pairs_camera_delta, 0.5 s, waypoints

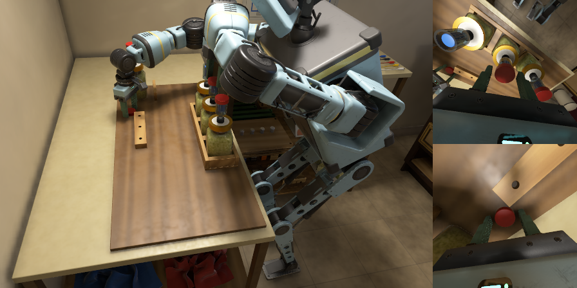R -342 -135 1237, -5 77 63, -31 59 -74, 57. L -6 -209 1006, -12 79 61, 53 57 -63, 53. Base. Camera 735, 5 -77 -64

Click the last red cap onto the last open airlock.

R: position x=+0 y=+0 z=+0 rotation rx=+0.0 ry=-0.1 rz=+0.1 grip=-27 | L: position x=+0 y=+0 z=+0 rotation rx=+0.3 ry=-0.1 rz=-0.5 | base forward=+0 left=+0 turn_left=+0.0
